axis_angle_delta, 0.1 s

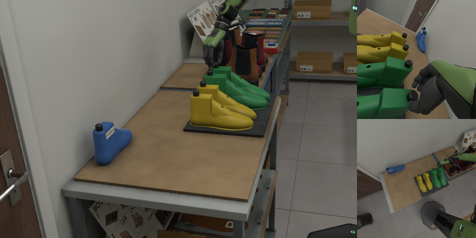R 436 -527 176, 0 0 -100, 89 46 0, 30, tips 15 24 124, 24 69 125, 6 70 125, -10 40 66. Base. Camera 1020 1227 746, -21 -89 -41, -97 25 -7

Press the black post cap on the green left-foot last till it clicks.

position: -0.1 0.0 0.7; rotation: -0.77 0.16 -0.61 0.1; gripper: 3.1; thumb: 0.0 0.0 0.0; middle: 0.0 0.0 0.0; ring: 0.0 0.0 0.0
base: 0.0 0.0 0.0
